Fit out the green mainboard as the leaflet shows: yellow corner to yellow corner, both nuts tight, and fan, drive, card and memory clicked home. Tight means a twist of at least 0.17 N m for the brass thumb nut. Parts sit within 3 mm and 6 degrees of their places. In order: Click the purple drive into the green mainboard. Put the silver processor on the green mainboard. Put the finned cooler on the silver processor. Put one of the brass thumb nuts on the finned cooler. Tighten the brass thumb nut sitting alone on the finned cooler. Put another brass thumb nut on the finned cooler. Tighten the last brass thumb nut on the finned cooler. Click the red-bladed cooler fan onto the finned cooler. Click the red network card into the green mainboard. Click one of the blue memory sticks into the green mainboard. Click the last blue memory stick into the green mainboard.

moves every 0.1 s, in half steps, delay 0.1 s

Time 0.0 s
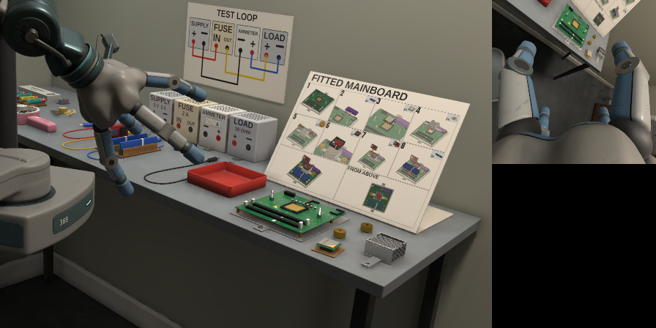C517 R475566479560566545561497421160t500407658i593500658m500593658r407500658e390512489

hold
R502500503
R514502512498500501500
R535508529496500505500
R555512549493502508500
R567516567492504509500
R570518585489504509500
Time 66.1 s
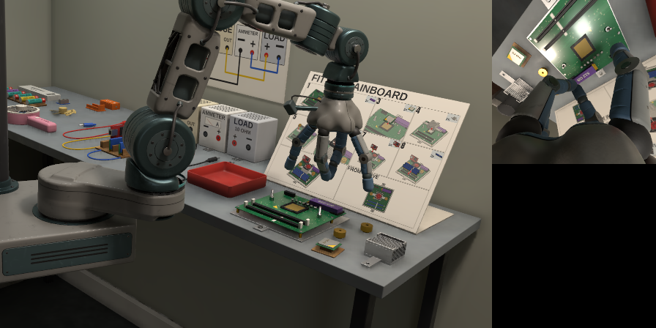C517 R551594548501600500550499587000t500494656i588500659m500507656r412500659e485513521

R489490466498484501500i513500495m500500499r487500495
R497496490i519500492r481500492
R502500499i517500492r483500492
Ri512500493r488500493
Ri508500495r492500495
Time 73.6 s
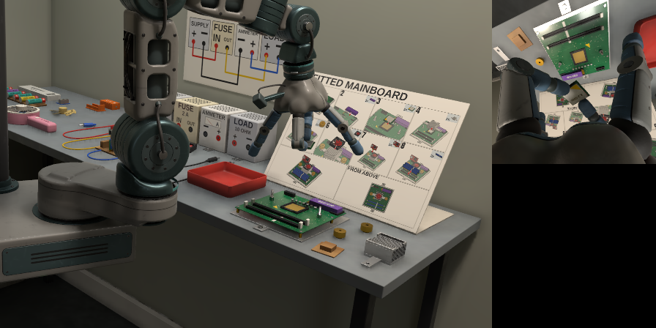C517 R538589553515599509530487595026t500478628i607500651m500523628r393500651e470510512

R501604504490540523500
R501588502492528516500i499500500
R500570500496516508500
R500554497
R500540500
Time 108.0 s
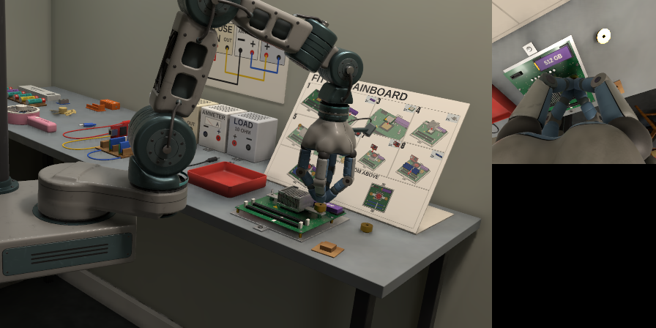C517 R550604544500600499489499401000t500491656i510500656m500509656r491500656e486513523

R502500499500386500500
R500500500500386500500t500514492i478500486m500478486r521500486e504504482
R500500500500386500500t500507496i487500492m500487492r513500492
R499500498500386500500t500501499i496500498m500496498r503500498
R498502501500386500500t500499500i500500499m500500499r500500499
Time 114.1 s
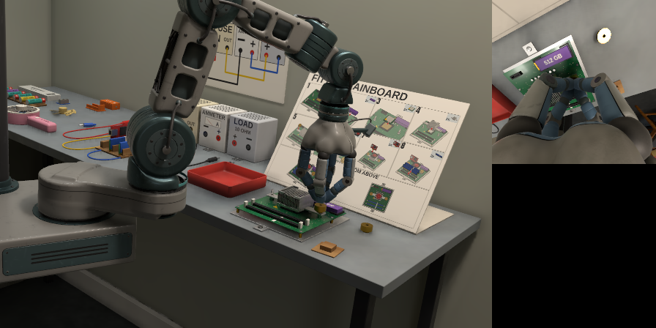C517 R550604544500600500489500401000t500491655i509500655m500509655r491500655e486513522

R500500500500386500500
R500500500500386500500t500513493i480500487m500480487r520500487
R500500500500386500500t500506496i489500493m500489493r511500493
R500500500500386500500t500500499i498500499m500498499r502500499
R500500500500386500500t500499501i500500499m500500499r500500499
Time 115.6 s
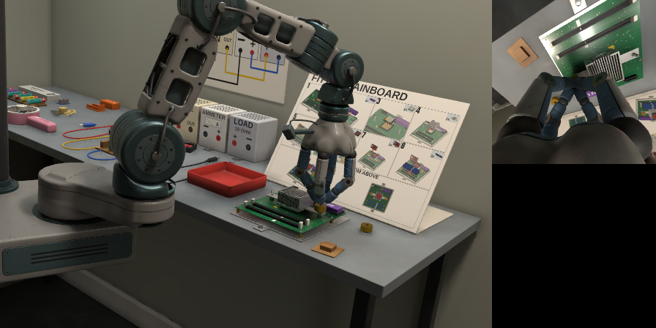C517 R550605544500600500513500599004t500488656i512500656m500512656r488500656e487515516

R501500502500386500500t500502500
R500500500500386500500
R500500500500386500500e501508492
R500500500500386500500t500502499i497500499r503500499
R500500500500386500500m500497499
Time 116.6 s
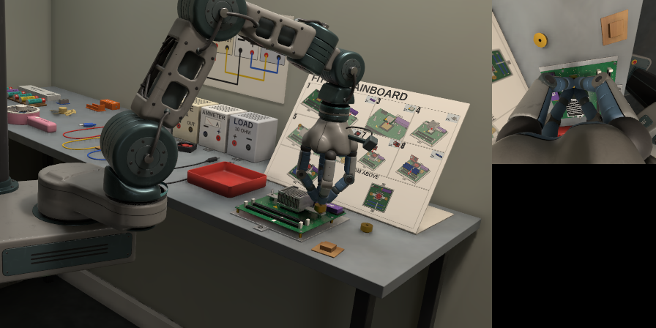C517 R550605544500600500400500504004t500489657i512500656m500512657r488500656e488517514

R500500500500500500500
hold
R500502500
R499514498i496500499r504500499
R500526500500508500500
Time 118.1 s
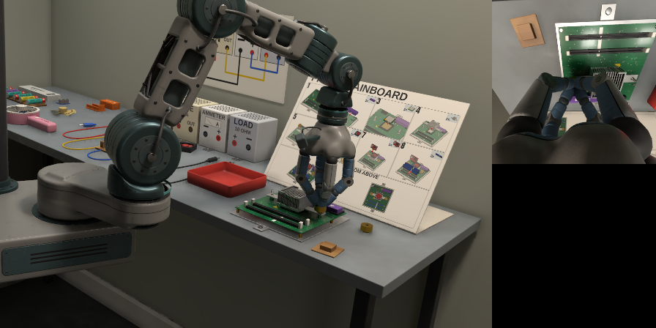C517 R550606544500600500514500599003t500489656i512500657m500511656r489500656e488516516

R502516499501616502500t500505498i492500496m500493497r507500497
R502516499500616500500i491500495m500491496r508500496
R500516500498616501500t500506497i489500494m500490495r509500495
R500516500500616503500t500507497i488500494m500489495r511500495
R500516500501616502500i487500493m500488494r512500494e505502504
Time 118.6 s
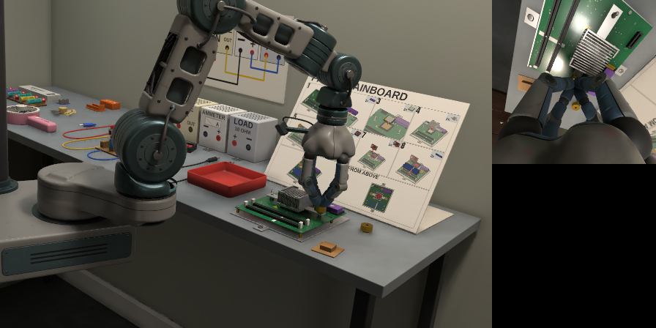C517 R550606544501600500596499528002t500489656i512500657m500510656r489500656e488514518

R500516500500616500500t500508496i486500492m500487493r513500493
R500516500500614500500t500509495i485500491m500486492r514500492
R500516500501614502500i484500490m500485491r515500491
R499516498501616502500t500510495i483500490m500484491r516500491
R499516498501616502500t500510494i482500489m500483490r517500490
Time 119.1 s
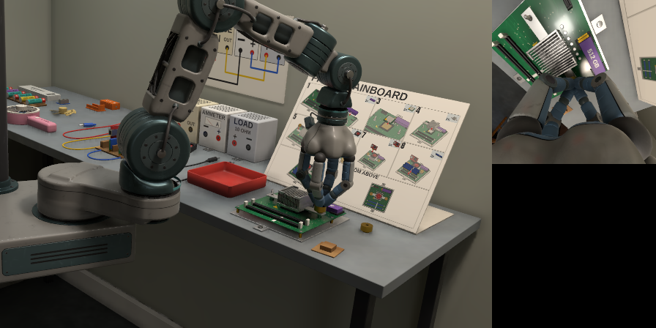C517 R550606544501600500580499439000t500490656i511500657m500510656r490500656e487514520

R499516498498616501500t500511494i481500488m500482489r518500489
R500516500498616501500t500512494i480500488r519500489e504500509
R498514501501616502500t500512493i479500487m500480488r520500488
R497514500501616502500t500513493i478500486m500479487r521500487
R498514501500616500500t500513492i477500485m500479486r522500486
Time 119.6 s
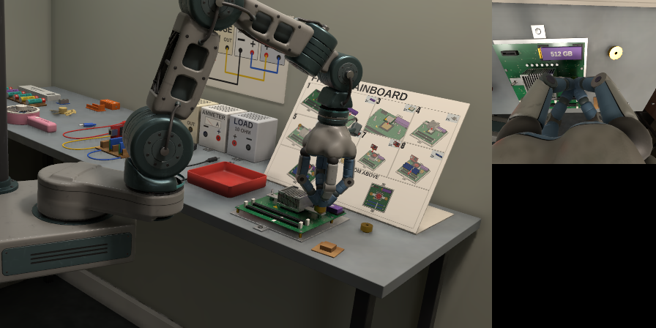C517 R550606544500600500487500401000t500491656i511500656m500509656r490500656e487513523

R498512501498608501500t500514491i476500484m500478485r523500485
R498500501500568500500t500515491i475500483m500477484r524500484
R498488501500518500500i474500482m500476483r525500483
R497486502500458500500t500516490i473500481m500475482r526500482
R498492501500414500500
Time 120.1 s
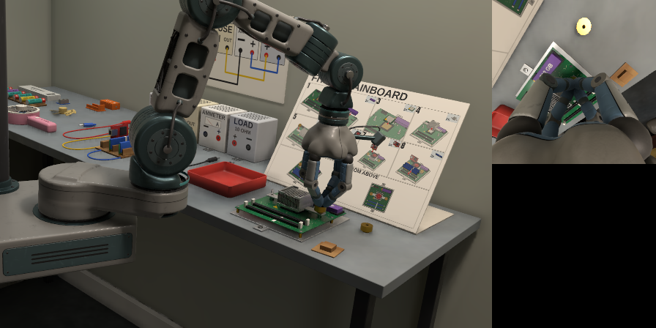C517 R550605544500600500437500423000t500491655i510500656m500509655r490500655e486513524

R502500499500392500500e507504482
R502500499500386500500
R500500500500386500500
R500500503500386500500
R500500500500386500500t500511494i480500488m500481489r519500489
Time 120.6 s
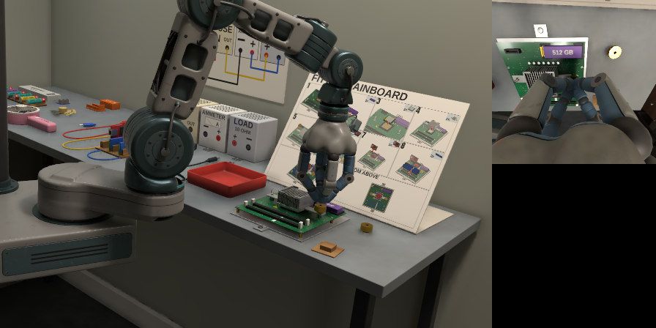C517 R550605544500600500530500405000t500491655i510500656m500509655r490500655e486513521

R500500497500386500500t500505497i489500494m500491494r510500494
R500500500500386500500t500499501i499500500m500500499r501500500
R500500500500386500500t500499500i499500499m500500499r500500499
R500500500500386500500t500499500
R500500500500386500500m500498499e505506486
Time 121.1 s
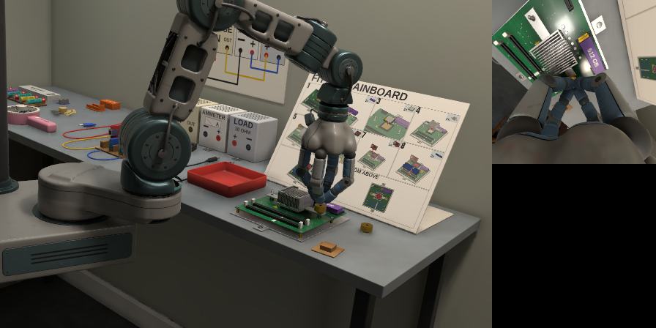C517 R550605544501600500597499477004t500489656i512500657m500512656r488500656e487514519

R500500500500386500500r502500499
R500502500500386500500
R500502500498386501500
R500500500498386501500
R500500500500386500500
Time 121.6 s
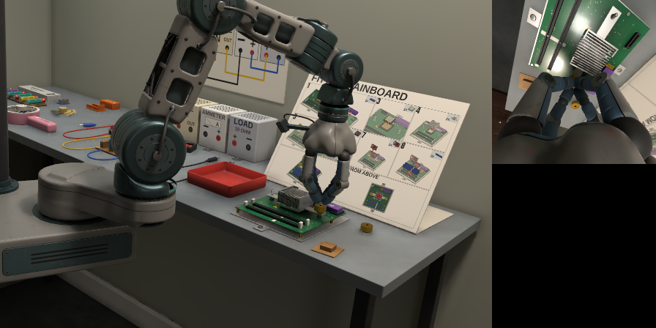C517 R550605544500600500568500573004t500488656i512500657m500512656r488500656e488515517

R500500500500386500500
R500500500500386500500
R500500500500386500500
R500500500500386500500
R500500500500386500500
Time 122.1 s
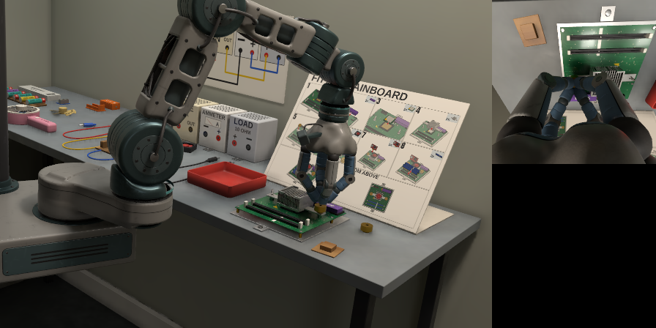C517 R550605544500600500472500596004t500488656i512500657m500512656r488500656e488516516

R500500500500386500500
R500500500500386500500e500508490
R498500501500386500500
R499500498500394500500
R501500502502432499500
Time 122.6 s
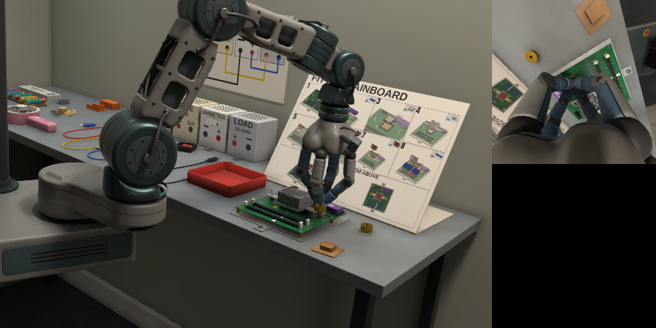C517 R550605544499600500403500524004t500488656i512500657m500512656r488500656e488517514

R501500502500474500500
R500500500500496500500
R500500500
R500502500
R500514500
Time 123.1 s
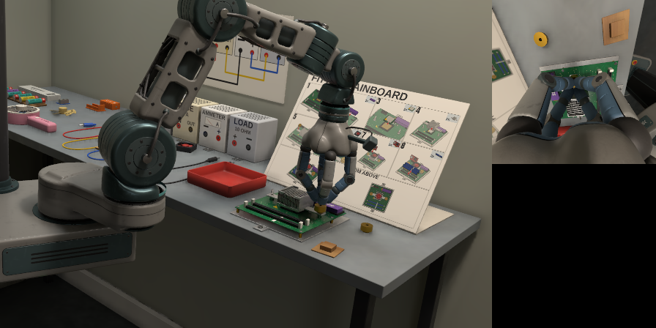C517 R550605544500600500400500504004t500488656i512500657m500512656r488500656e488517514

R500526500500508500500
R500520500500546500500
R500516500500588500500t500503499i494500498m500495498r506500498
R500516500501610502500m500494498
R500516500501616502500
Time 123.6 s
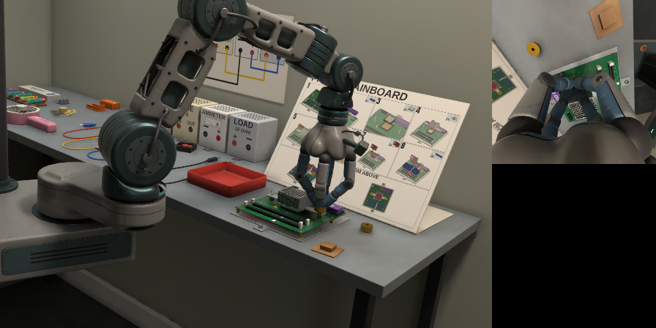C517 R550606544500600500415500553003t500489656i512500656m500511656r488500657e488517515

R500516500500616503500t500504499i493500498r507500497
R500516500498616501500i492500497m500493497r508500496
R500516500500616500500t500506498i490500496m500491496r510500495e503502500
R500516500500616500500t500506497i489500495m500490495r511500494
R500516500501614502500t500507496i488500494m500489494r512500493
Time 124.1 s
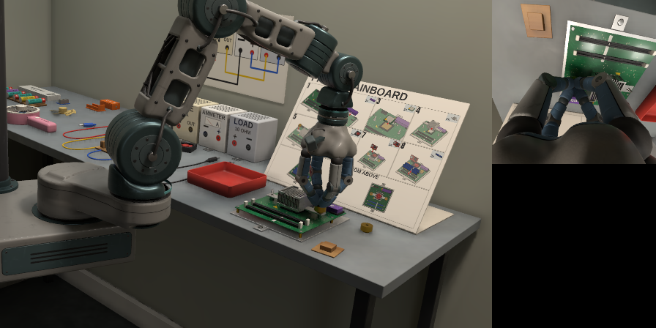C517 R550606544501600500504500600001t500490656i511500656m500510656r488500657e488516515

R501516502501616502500t500507496i487500493m500488493r514500492
R501516502500616500500t500508496i486500493m500487493r515500492
R501516502500616500500t500508496i485500492m500487492r516500491
R501516502500614500500t500509495i484500491m500486491r517500490
R501516502500614500500t500510495i483500491m500485491r518500490
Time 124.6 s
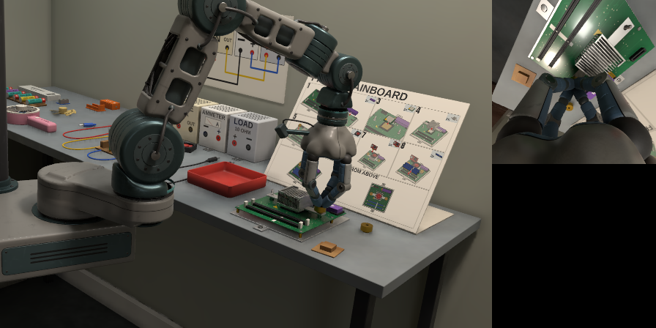C517 R550606544501600500583499556000t500491656i511500656m500509656r488500657e488515517

R501516502500616500500t500510494i482500490m500484490r519500489
R501516502500616500500t500511494i481500489m500483489r520500488e504502505
R501516502500616500500i480500488m500482488r521500487
R502514499501616502500t500512493i479500487m500481488r522500486
R503514500500616503500t500513493i478500487m500480487r523500486
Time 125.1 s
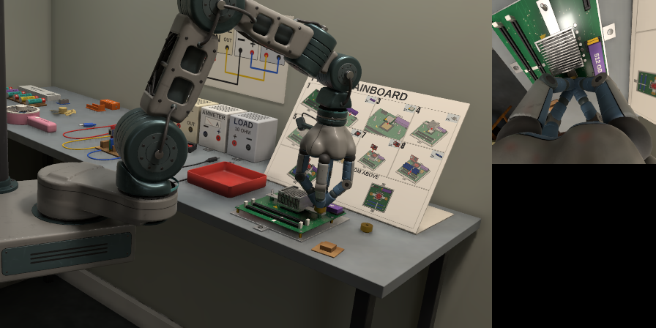C517 R550607544501600500590499457000t500491655i511500656m500509655r488500656e488514519

R501514502498616501500t500513492i477500486m500479486r524500485
R501514502500616500500t500514492i476500485m500478486r525500484
R500514500500616500500t500515491i475500484m500477484r526500483
R502514499498616501500i474500483m500476484r527500482
R502514499498616501500t500516490i473500482m500475483r528500481e504502509
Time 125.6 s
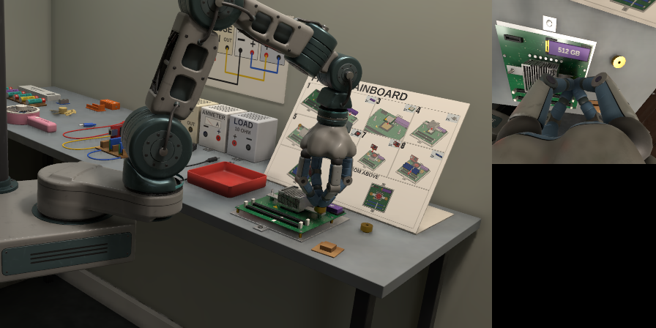C517 R550607544500600500498500400000t500492655i511500656m500508655r488500656e487513522

R502514499500616500500
R502514499500608500500t500515490m500476483
R502514499498570501500i474500483r527500482
R502514499500528503500t500515491m500477484
Rm500476483
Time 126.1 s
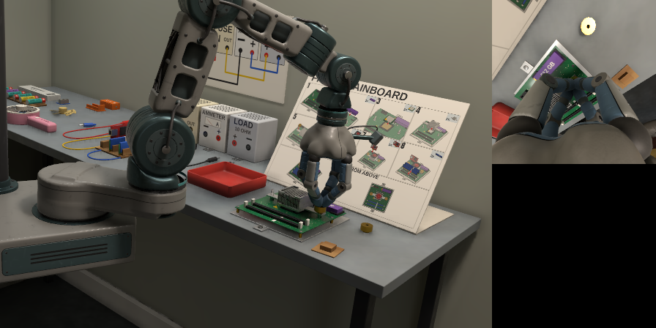C517 R550607544501600500433500425000t500492655i510500655m500508655r489500656e487513524

Rt500516490i473500482m500475482r528500481
R500512497t500515490
R500500497t500509494i482500489m500484489r519500488
R500488497500494500500t500496500i499500498m500501498r503500497
R500486497500458500500t500487502i511500502m500513502r490500501
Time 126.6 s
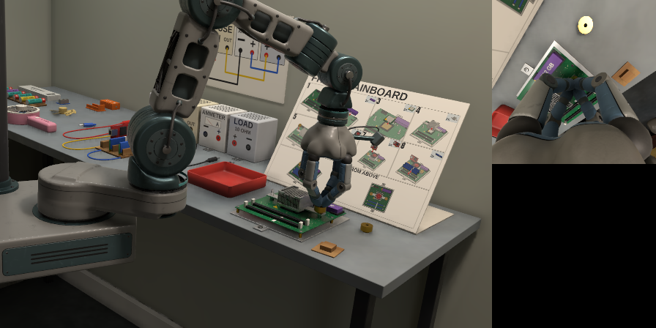C517 R550606544500600500434500425000t500491655i511500656m500509655r489500656e486513524

R499492498500416500500t500487502i512500501m500514502r489500501
R500500500500394500500t500490502i510500502
R500500500500390500500i505500501
R500500500500390500500
R500500500500390500500e505504484
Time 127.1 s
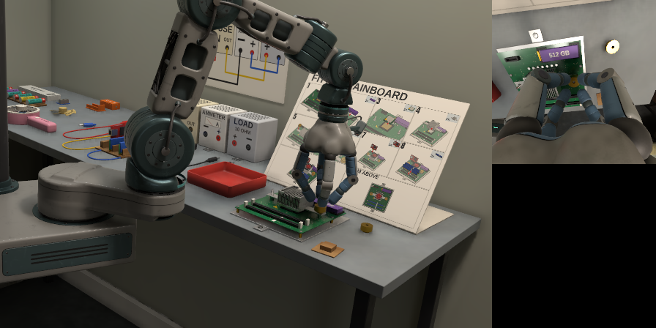C517 R550605544500600500517500401026t500478657i522500657m500523657r478500657e486513521

R500500500500390500500
R500500500500390500500
R501500502500390500500
R502500499500390500500
R500500500500390500500
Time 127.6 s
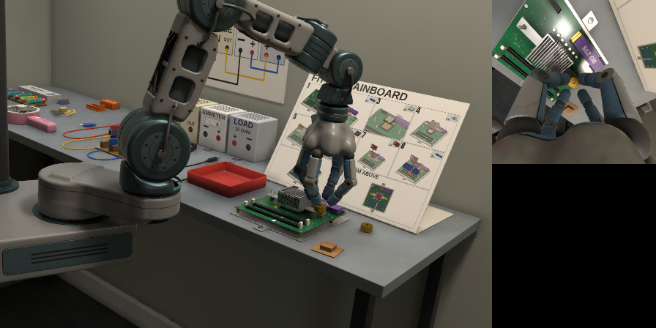C517 R550605544501600500592499462026t500478657i522500657m500523657r478500657e487514519

R500502500500398500500
R500512500500436500500
R500520500500476500500
R500516500
hold
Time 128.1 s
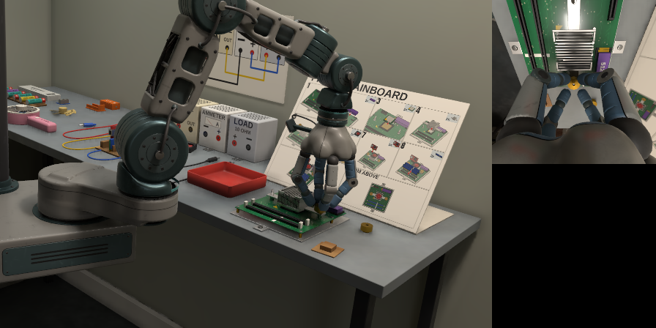C517 R550608544500600500600500510026t500478657i522500657m500523657r478500657e488515518

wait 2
Rt500504500i495500500m500496500r504500500
hold
Rt500505500m500496500
Rt500505500m500496500r504500500
Rt500499500i500500499m500496500r504500500
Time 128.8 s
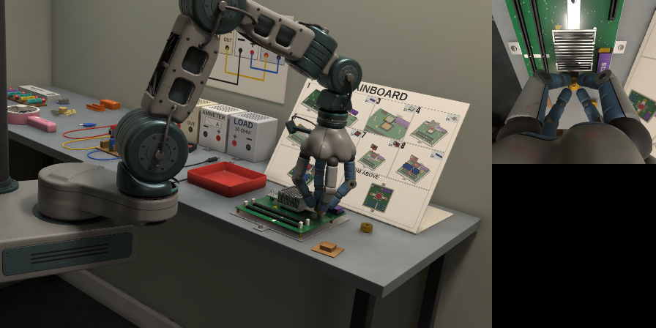C517 R550607544500600500600499509018t500482658i519500658m500519657r481500658e488515518

Rm500495500r499500500
R500502500t500506497i491500496m500493496r507500496
R500504500t500508497
R498506501500506500500m500494496
R500508500500546500500t500505498i495500498r505500498
R500508500500588500500i495500498e504502502
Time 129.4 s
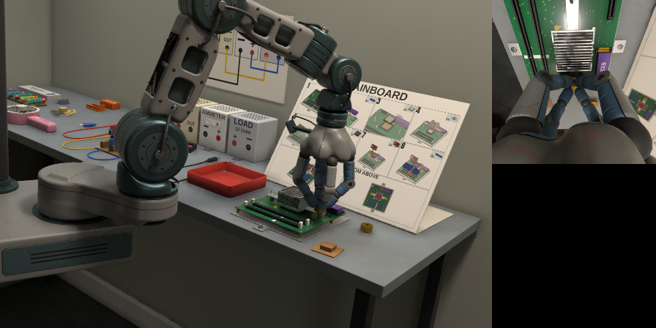C517 R550607544501600500600499497010t500485656i513500655m500514655r485500655e488514518

R500508500500610503500t500504498r504500498
R502510499501616502500t500503499i495500498m500496498r504500498
R502510499500616500500t500503499i494500498m500495498r505500498
R500510500500608500500t500503499i493500497m500494497r507500497
R500510500498570501500t500504498i492500496m500492496r508500496
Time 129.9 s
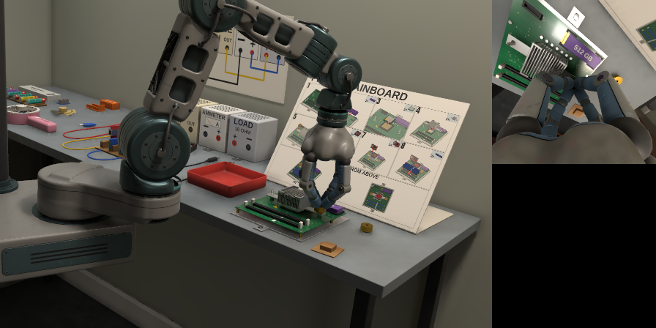C517 R550607544501600500552500414006t500488655i512500655m500513655r487500655e488514520

R500510500498528501500t500504498i491500495m500491496r509500496
Rt500505498i490500495m500490495r510500495
Rt500506497i489500494m500489494r511500494
R499510498500508500500i488500493m500488493r512500493
R499510498500538500500t500507496i487500492m500487492r513500492
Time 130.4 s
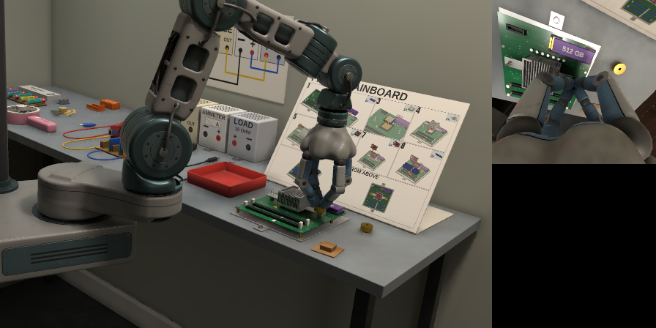C517 R550607544501600500540500408006t500488655i512500655m500513655r487500655e487514521

R500510500500570500500t500508496i486500492m500486492r514500492
R500510500500586503500t500509495i484500491m500485491r516500491
R500510500500584503500i483500490m500484491
R499510498498556501500t500510494i482500489m500482489r518500489
R499510498500524500500
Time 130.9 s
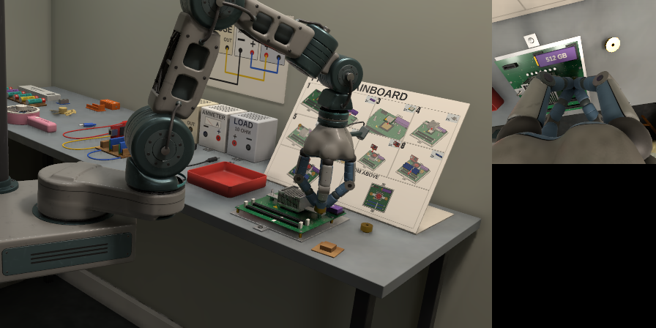C517 R550607544500600500481500402006t500488655i512500655m500513655r487500655e487513523

R499510498500508500500t500512493i480500487m500480488r520500488
Ri479500487m500479487r521500487
R500508500t500513493
R500504500t500508495i486500491m500485491r515500491
R500500500t500499500i498500499m500498499r502500499e502502493
R500490500t500492502i508500502m500507502r493500502
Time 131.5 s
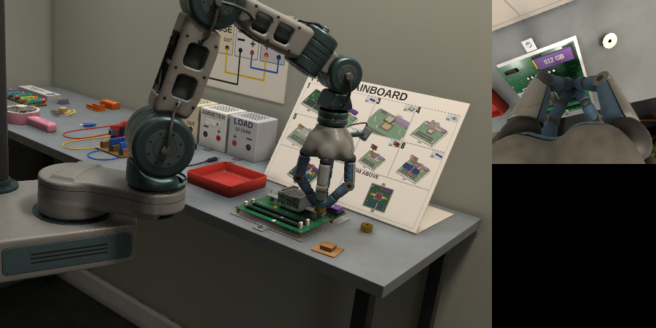C517 R550607544500600500479500402006t500488655i512500655m500513655r487500655e487513522

R500482500t500491503i510500503m500509503r492500503
Rr491500503
R500496500i505500501m500504501r495500501
Rr498500500
hold
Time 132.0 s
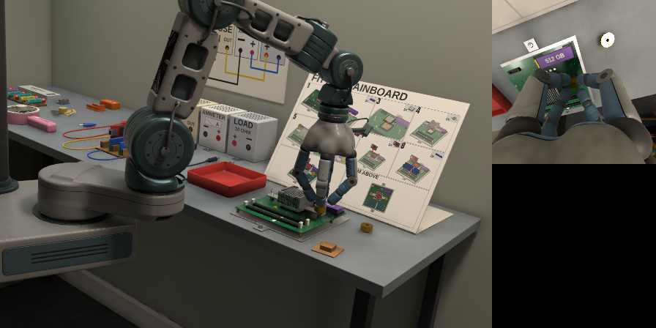C517 R550605544500600500478500403023t500479658i521500657m500521657r479500657e486513522

R500494500t500494500i506500500m500506500r494500500
R500468500t500493500i507500500m500508500r493500500
R502436499
R515412496500498500500t500497500
R537408492500496500500
